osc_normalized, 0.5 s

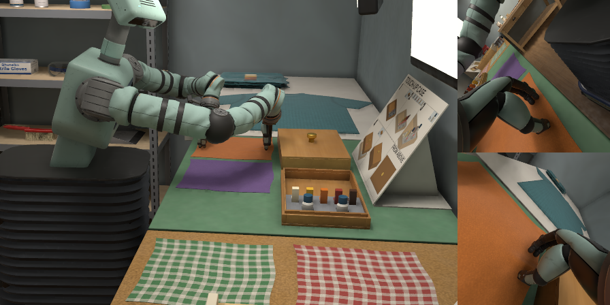R 603 81 13, 0 1 -100, 17 99 1, 36, tips 13 14 104, 20 62 105, 5 65 105. L 395 102 13, 0 -1 -100, 16 99 -1, 38, tips 12 -13 104, 20 -64 105, 6 -63 105. Base. Camera 383 -1708 553, 5 95 -30, 100 -5 1

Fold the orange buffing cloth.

[0.002, 0.019, 0.000, 0.000, 0.000, 0.000, 0.67, 0.000, 0.027, 0.001, 0.000, -0.037, 0.000, 0.000, -0.039, -0.001, -0.003, -0.026, 0.002, 0.000, 0.000, 0.000, 0.42, -0.005, -0.017, 0.001, 0.001, 0.030, 0.001, 0.000, 0.046, 0.000, 0.000, 0.000, 0.000]
